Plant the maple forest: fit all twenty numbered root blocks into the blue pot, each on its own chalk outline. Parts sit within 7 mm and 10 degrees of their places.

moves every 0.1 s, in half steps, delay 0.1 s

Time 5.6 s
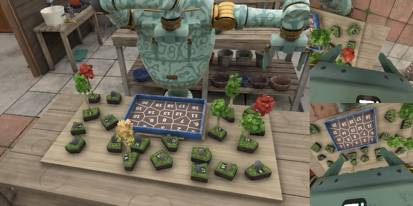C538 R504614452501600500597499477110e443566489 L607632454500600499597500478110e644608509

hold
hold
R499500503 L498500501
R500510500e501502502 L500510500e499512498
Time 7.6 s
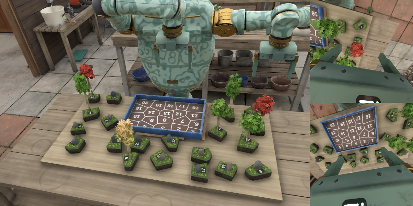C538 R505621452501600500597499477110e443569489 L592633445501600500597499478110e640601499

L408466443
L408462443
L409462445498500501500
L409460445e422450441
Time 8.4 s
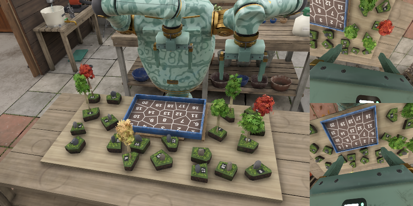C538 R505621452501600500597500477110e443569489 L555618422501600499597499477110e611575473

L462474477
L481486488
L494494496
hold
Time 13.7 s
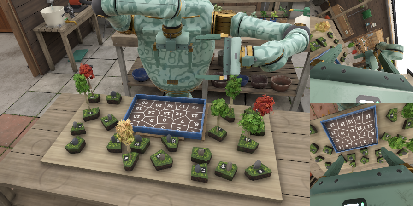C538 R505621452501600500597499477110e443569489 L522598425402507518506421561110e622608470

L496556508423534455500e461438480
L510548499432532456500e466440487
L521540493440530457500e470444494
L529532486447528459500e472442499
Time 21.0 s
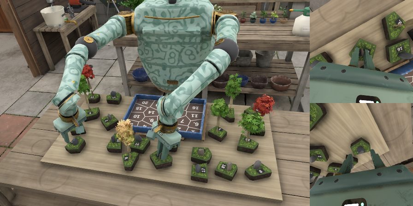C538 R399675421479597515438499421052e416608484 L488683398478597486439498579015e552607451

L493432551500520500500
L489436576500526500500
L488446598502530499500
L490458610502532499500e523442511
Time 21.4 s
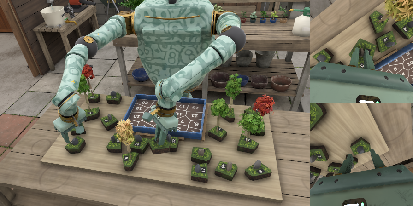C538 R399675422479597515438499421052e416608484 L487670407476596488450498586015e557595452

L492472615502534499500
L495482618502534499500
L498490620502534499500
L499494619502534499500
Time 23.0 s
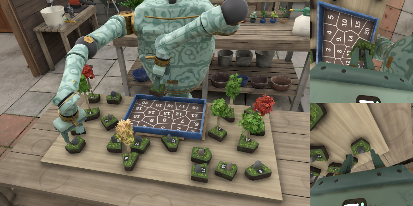C538 R399675422479597515438499421052e417608484 L484663484475596507521498598015e557575459

R496512508502500499500 L499508503498502501500
R492526513 L499518503
R490534514 L498530501499502503500
R491534512 L498538501
R494532508 L501544502500502500500
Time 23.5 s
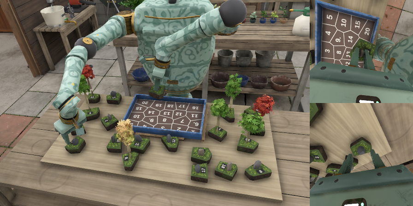C538 R398680424479597516438500421052e415610485 L484667484474596506522500598015e556577458

R494528506 L501542502
R495520504 L500538500
R497510503 L501534502
R501504502 L503530501
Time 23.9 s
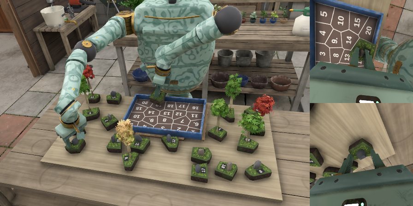C538 R397686425479597516438500421052e414614486 L484676484474596507523499597015e552582457

L503524501
L501516502
L500510500
hold
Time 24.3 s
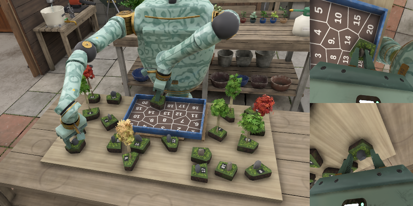C538 R397687425479597516438500421052e414614486 L484681484474596507523500597015e550586456

hold
hold
R501498502500498500460 L501500502500500500517
R501498502500498500460
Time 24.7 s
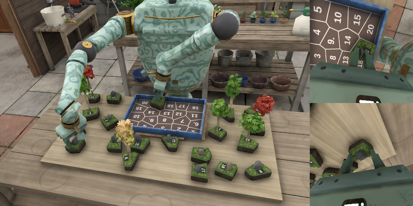C538 R397687425479597516438500421052e414614486 L484682484474596507523499597015e550586456

R500498500500500500462
R500500500
hold
hold
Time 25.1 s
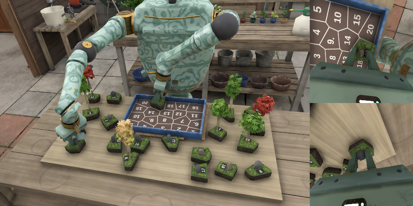C538 R397687425479597516439500421024e414614485 L484682484474596507523499597032e550586456

R501484502 L504484501
R501466502500502500500 L509466497498500501508
R508446506500510500500 L516450490499500503500
R522438509500516500500 L521446480501500504500
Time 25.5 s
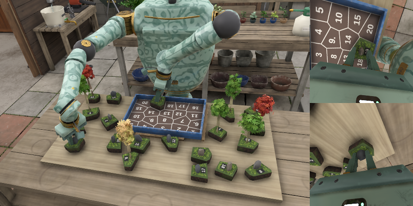C538 R397684425479597516438500421024e413612486 L485679484474596506523500597040e552584456

R546436518500522500500 L528448454502500506500
R571442526500528500500 L534454429502500506500
R590450534502532499500 L538466410503500508500
R601460539502532499500 L539480399503500508500
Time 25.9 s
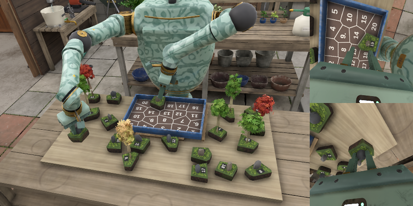C538 R405672428482597519427500432024e410602488 L490668475470595507523500597040e567580456

R608470541500532500500 L539492393503500508500
R609476540500534500500 L534496393503500508500
R609478540502534499500 L534500393501500508500
R611480539501534497500 L532504393501500508500
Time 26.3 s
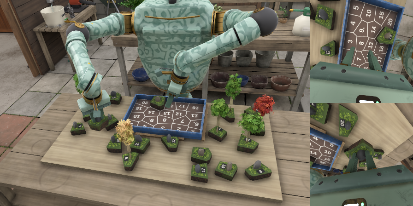C538 R427665436487597522413499450024e410596490 L498666453464593509523499597040e583586455

R613482539499534498500 L532508391501500508500
R613484539500532500500 L532508391501500508500
R613488537502532499500 L539510395501500508500
R614490534501534497500 L547514399501500508500
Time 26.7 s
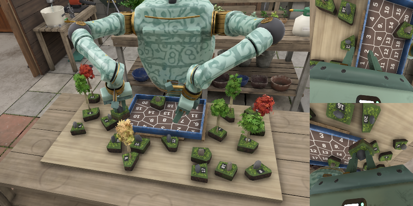C538 R450661444492597525404500472024e413595488 L505667430459590510522499597040e589595454

R616492534499534498500 L555518404501500508500
R615494532500532500500 L563522414501500508500
R614498530500532500500 L569524431501500508500e508532497
R614502528499534498500 L570524446500500506500
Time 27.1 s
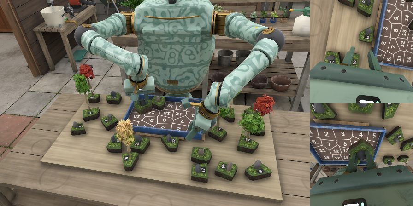C538 R473660450499597526400500496024e421597484 L517671410453588512522499597040e591603453

R614504528499534498500 L558518465
R616506527499530498500 L540512480
R615508525499520498500 L521506493
R611510527
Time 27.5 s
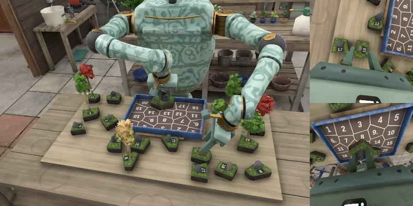C538 R497660456505597525402500519024e433601479 L529675401450586512522499597040e593608453

R603508523 L501498502500500500500
R592508521
R569506516
R546504511 L498500501
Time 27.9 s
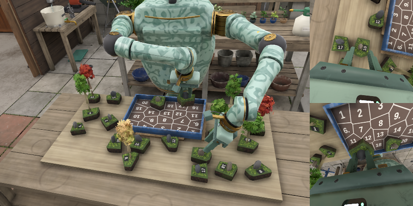C538 R518662460506597525403500523024e450604477 L530675401450586512522499597040e593608453

R521500505
R507498502
hold
hold
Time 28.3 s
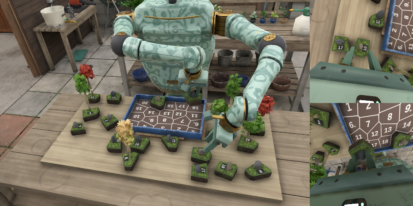C538 R525663462506597525403500523024e455605477 L530675401450586512522499597040e593608453

R502512499 L496508501
R506526498502500499500 L491520503
R506536498 L486530503
R504540499 L484532503
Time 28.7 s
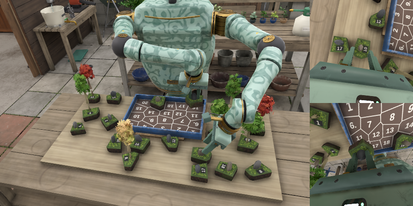C538 R525667461507596526403500523024e456607477 L528678401450586512522499597040e592609453

R502542499 L482528504
R500544500 L483524506
R499540503 L489516504498498501500
R501534502 L494512502
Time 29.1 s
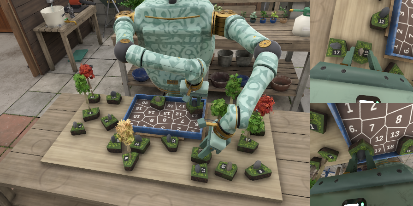C538 R526676461506596526403500523024e457612477 L525684402450586512522499597040e589613452

R501528502
R500524500
R500516500
R500510500
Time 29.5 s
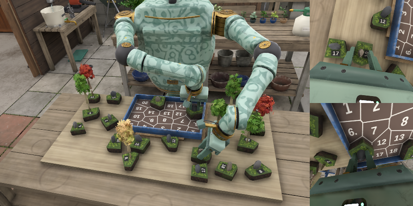C538 R526682461506596526403500523024e458616477 L525685402450586511521500598040e589614452

hold
R499500503
R499500503500500500522 L501498502500500500460
hold
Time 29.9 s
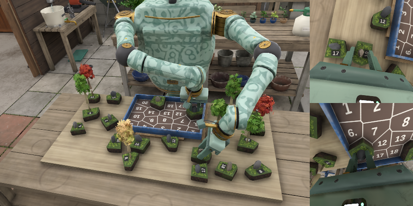C538 R526683461506596526403500523024e458617477 L525685402450586511521500598040e589614452

hold
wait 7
R499500503
Re504478499
Re508458499
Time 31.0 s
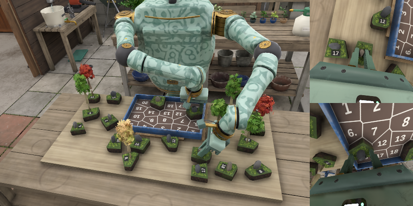C538 R525683461506596526403500523046e458617477 L525685402450586511521500598016e590614452

Re515448501
Re518446504
Re521452505
R498500501e518466504
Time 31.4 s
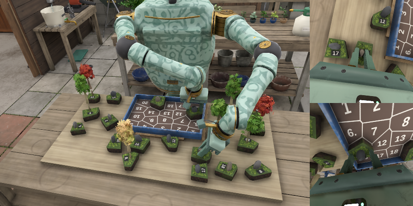C538 R526683461506596526403500523046e461607477 L525685402450586511521500598016e590614452

Re511482502
hold
hold
R499484498
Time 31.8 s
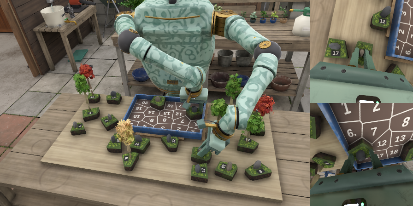C538 R525683461506596526403500523046e463603478 L525685402450586511521500598016e590614452

R497468492500504500506
R491454486500514500500
R483448481500522500500
R461452473500530500500
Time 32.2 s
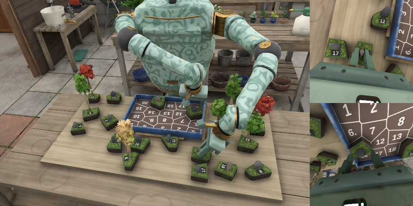C538 R525678459508596526404500527052e461599478 L525685402450586511521500598016e590614452

R438460469500536500500 L498496501
R413474463500542500500 L498484501
R399486461500544500500 L498468501
R395498461500546500500 L496450506
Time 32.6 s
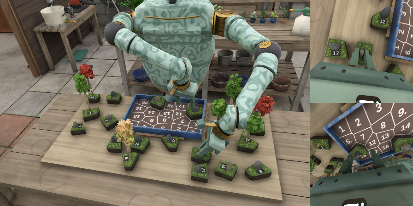C538 R513670453514596523413501550052e448593479 L525684402450586511521500598016e590613452

R396504463501546502500 L486440515
R394508463501546502500 L468436530
R394508463500546500500 L451440547e501454504
R391510462500546500500 L435448561
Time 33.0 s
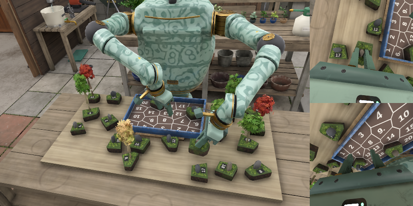C538 R491670445520596517435500576052e430593481 L521673405450586511521500598016e592606453

R391508462500548500500 L425458569
R393510461499548503500 L422470574
R396510463499546503500 L421476577
R393510461500546500500 L422484578
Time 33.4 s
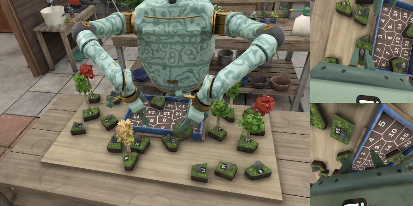C538 R468672436525596509465500594052e415594487 L506664418450586511522500598016e589599453

R395508461500544500500 L422488578
R401508465500530500500 L422492578e449476495
R413508469 L422496578e444476497
R434506476 L422500580e440480498
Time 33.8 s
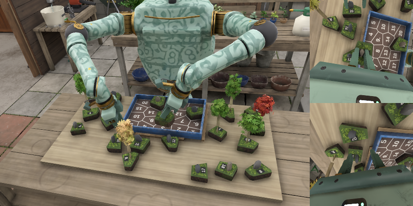C538 R446674428527596502493500600052e407597491 L489662434450586511522499598016e581594452

R458504483 L422500578e430478501
R480500492499500503500 L422498578e425478505
L423498578
L430498573
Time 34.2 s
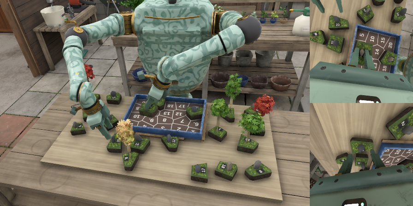C538 R436676424527596502494500600052e407600491 L473662450451586512522499598016e566589453

L437496562
L453496546
L468498530
L486498515
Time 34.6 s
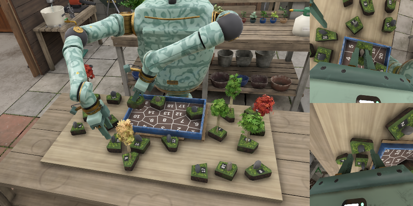C538 R436676425526597502494500600052e407600491 L459662463451586512522499598016e553587455

hold
R500498500 L501498502498500501500
hold
hold
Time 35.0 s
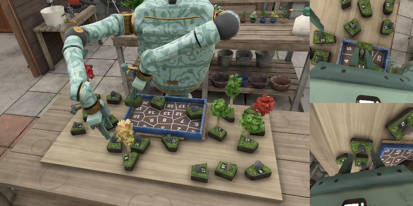C538 R436676424526597501494500600052e407600491 L457662465450586512522499598016e551586456

R504512501 L501508502
R509524501 L501520502
R509532501499502498500 L500532500
R509534501 L498540501
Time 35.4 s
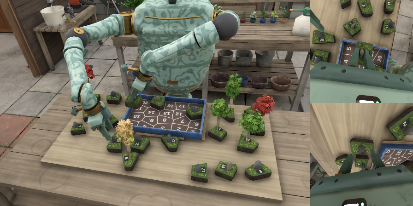C538 R437678424526597502494500600052e407602490 L457664465450586511522500598016e550587456

R510532503500500500500 L499544503
R510528503 L501542502
R507520502 L503538501
R504512501 L503534501
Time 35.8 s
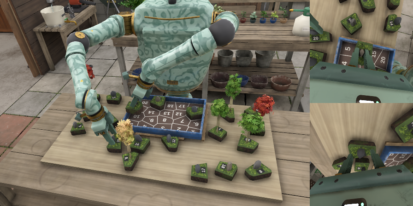C538 R438685425526596501494500600052e408605489 L457673465450586511522500598016e547592455

L501528502
L500524500
L501516502
L503510501
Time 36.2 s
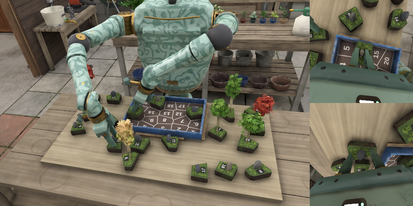C538 R439687425526596501494500600052e408607489 L457680465450586511521500598016e546596454

hold
hold
hold
R500500500500500500460 L500500500500500500516
R500500500500500500460
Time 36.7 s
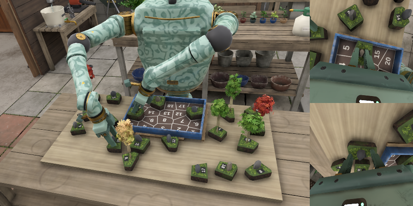C538 R439686425526596501494500600052e408606489 L457681465450586511521500598016e546596454

R501500502500500500460
hold
hold
hold
L507486502
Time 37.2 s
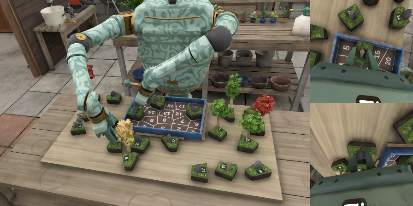C538 R439687425526596501494500600023e408607489 L457681465450586511521499598032e546597454

R501496502 L516472498499502498508
R501482502 L529458492500512494500
R501466502500496500500 L542454487498522488500
R505448509500484500500 L559458475494532483500
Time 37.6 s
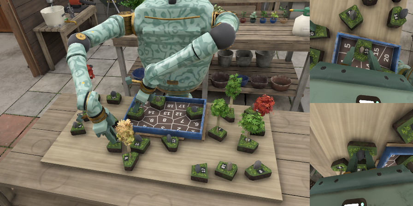C538 R439686425526596501494500600023e408606489 L460677465452587513525499597040e549594454

R511438524500472500500e497454510 L575466461493538481500
R521432548500462500500 L585476447491542480500
R531432570500454500500 L587486435488544479500
R538440589502448499500 L585494423486546477500
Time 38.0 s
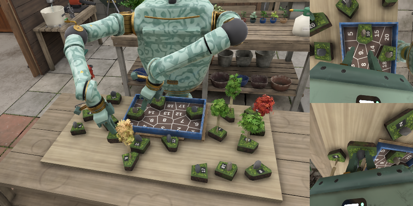C538 R441674429526596506477501597023e406597491 L475669457467593518548500588040e559590453

R539450599502446499500 L580498413484546478500
R541464604502446499500 L576504403482546479500
R544472607502448499500 L570508399481546481500
R545482609502448499500 L565510396479548484500
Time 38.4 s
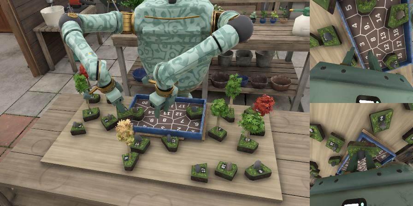C538 R449663449522597515443501582023e401587499 L491669440486598515574500567040e562589453

R543492610502446499500 L563510395478548485500
R543498610502446499500e498478513 L560510394474548486500
R544502607502446499500 L558510393473548488500
R542504600502450499500e506488500 L555510392474548492500e514524493
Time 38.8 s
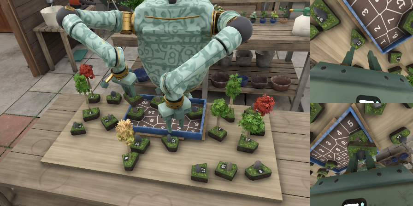C538 R458661471515596522416501555023e399582503 L504671418499600502592500539040e562590453

R538506589502456499500e516488492 L556510393475546494500
R530506566502470499500e516492490 L550508400475542496500
R522504545500482500500 L543506411478538497500
R511502524500492500500 L532506434483530500500
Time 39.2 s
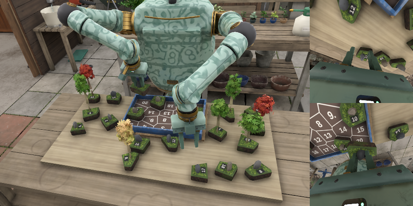C538 R466663489507596526404500527023e402579502 L515674397501599485600500507040e565594451

R503500509 L522504454487520500500
L510500475492510501500
hold
hold
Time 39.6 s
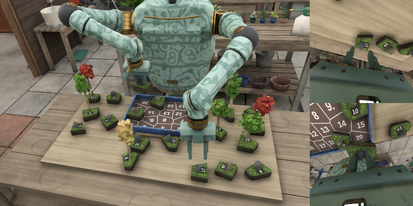C538 R467663491506596526403500524023e403579501 L520675387498597476600500491040e567598450

L501500502
R500500500 L502502499
R503512501 L502514495
R503524503 L501528491499500503500
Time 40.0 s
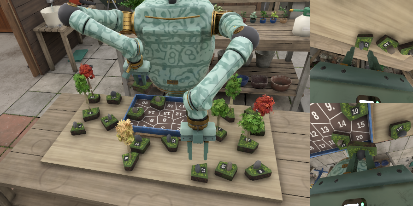C538 R467663491506596526403500524023e403579501 L520675386497597476600500491040e567598450

R503534503 L499536490
R501540502 L500536489
R500544500 L499532492498502501500
R500542500 L500528494
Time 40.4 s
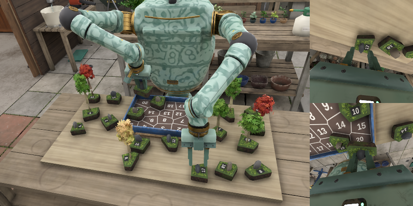C538 R468670492506596526403500524023e404583498 L520682384496597475600501491040e566603450

R501538502 L501518496
R501534502 L499510498
R501530502 L500504500
R501524502
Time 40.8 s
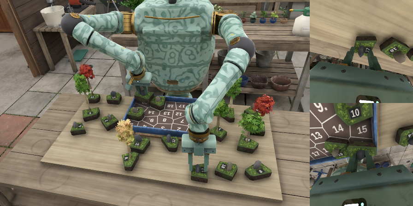C538 R467679492506596526403500524023e405588495 L521686383496597475600502491040e565607449

R500516500
R500510500
hold
hold
